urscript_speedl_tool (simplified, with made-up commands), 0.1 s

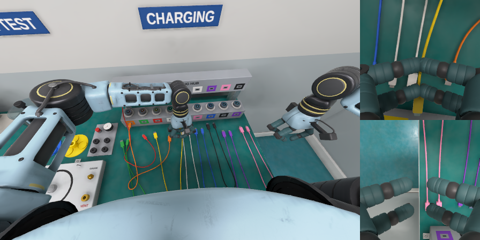R 379 412 186, 2 98 -20, -99 0 -10, 14, tips 19 -15 109, 19 15 109, -19 15 109, -19 -15 109. L 8 504 234, 5 96 -27, -96 -3 -27, 0, tips 19 5 108, 19 -5 109, -19 -5 109, -19 5 108. Base. Head -6 57. Camera 1331, 0 84 54, 100 0 0

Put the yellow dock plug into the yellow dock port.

right: speedl(in_tool([0.000, 0.000, 0.000, 0.00, 0.00, 0.00]), a=5)
right: rq_move(223)
right: set_thumb([0.000, 0.000, 0.000])
right: set_index([0.000, 0.000, 0.000])
right: set_middle([0.000, 0.000, 0.000])
right: set_ring([0.000, 0.000, 0.000])
left: speedl(in_tool([-0.046, -0.048, 0.019, -0.04, 0.01, 0.08]), a=5)
left: rq_move(255)
left: set_thumb([0.000, -0.006, -0.012])
left: set_index([0.000, 0.000, 0.000])
left: set_middle([0.000, 0.000, 0.000])
left: set_ring([0.000, 0.000, 0.000])
set_base([0.000, 0.000, 0.00])
set_head([0.00, 0.00])
